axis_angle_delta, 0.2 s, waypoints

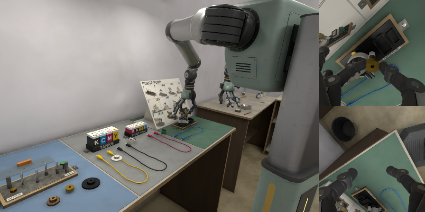R 462 -313 147, 1 0 -100, -98 18 -1, 50, tips 0 -35 145, 23 103 129, 0 33 147, -23 101 131. L 540 -64 88, 0 -2 -100, -42 -91 1, 20, tips 0 21 145, 23 -78 145, 0 -17 146, -23 -78 145. Base. Camera -362 702 427, 82 -51 -26, -51 -86 7

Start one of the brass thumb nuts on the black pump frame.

right position: 0.0 0.0 0.0; rotation: -0.96 -0.29 0.06 0.1; gripper: 5.0; thumb: 0.0 0.0 0.0; index: 0.0 0.0 0.0; middle: 0.0 0.0 0.0; ring: 0.0 0.2 -0.2
left position: 0.1 0.0 0.0; rotation: 0.01 -0.07 -1.00 5.2; gripper: 0.5; thumb: 0.0 -0.6 -0.2; index: 0.0 0.0 0.0; middle: 0.0 0.9 -0.3; ring: 0.0 0.0 -0.1
base: 0.0 0.0 0.0
